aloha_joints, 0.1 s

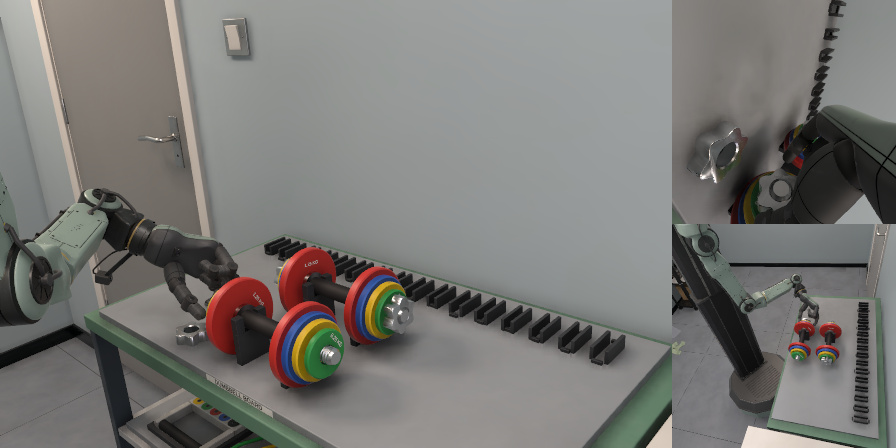R joints -82 6 86 -59 -98 11, 329 321 80, 44 -75 -49, 78 59 -21, 47, tips 22 9 149, 20 98 150, 8 53 87, -14 48 78. Torso joints 767. Base. Camera 387 -695 554, 13 93 -33, 98 -17 -8
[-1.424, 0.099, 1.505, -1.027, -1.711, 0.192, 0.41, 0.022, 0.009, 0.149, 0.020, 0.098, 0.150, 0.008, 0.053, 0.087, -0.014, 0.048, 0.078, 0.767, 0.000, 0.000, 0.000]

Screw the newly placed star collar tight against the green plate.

[-1.456, 0.104, 1.525, -1.031, -1.749, 0.188, 0.35, 0.025, 0.016, 0.149, 0.020, 0.099, 0.150, 0.008, 0.052, 0.089, -0.014, 0.048, 0.080, 0.767, 0.000, 0.000, 0.000]
